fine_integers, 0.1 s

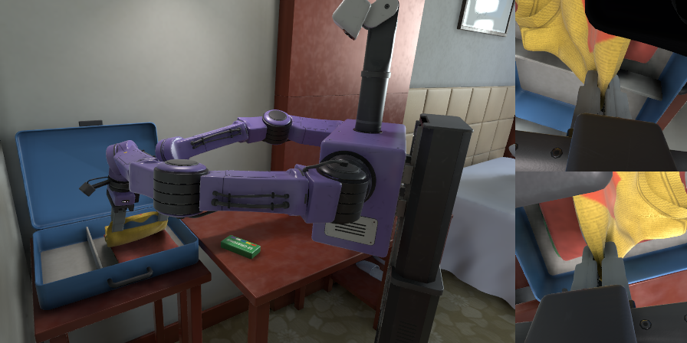R 589 127 137, 23 2 -97, 82 -53 19, 8. L 658 233 137, 23 1 -97, -82 53 -19, 8. Base. Camera -8 846 587, 36 -88 -32, -92 -39 4
58906,12676,13685,26473,14608,3254,826,65815,23331,13736,-14153,25600,-1520,833,0,0,0

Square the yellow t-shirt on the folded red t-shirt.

60462,11471,16749,26138,14716,3941,448,67345,22257,16695,-14088,25000,-1673,442,-3,0,2
